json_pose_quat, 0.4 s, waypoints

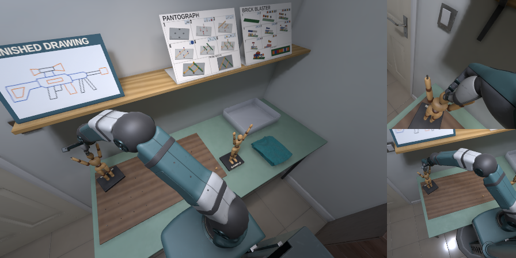R 638 426 323, -7 28 -96, 97 22 0, 0, tips 15 38 125, 17 50 125, 6 44 74. Base. Head -28 47. Camera 11 136 947, 61 -32 -73, -46 -89 0
{"arm": {"position": [0.638, 0.426, 0.323], "rotation": [0.116, -0.617, -0.773, -0.091], "gripper": 0.000, "thumb": [0.015, 0.038, 0.125], "index": [0.017, 0.050, 0.125], "middle": [0.006, 0.044, 0.074]}, "base": [0.000, 0.000, 0.000], "head": [-0.481, 0.818]}

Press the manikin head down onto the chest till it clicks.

{"arm": {"position": [0.638, 0.427, 0.309], "rotation": [0.115, -0.618, -0.772, -0.090], "gripper": 0.001, "thumb": [0.015, 0.043, 0.123], "index": [0.017, 0.046, 0.124], "middle": [0.006, 0.044, 0.071]}, "base": [0.000, 0.000, 0.001]}
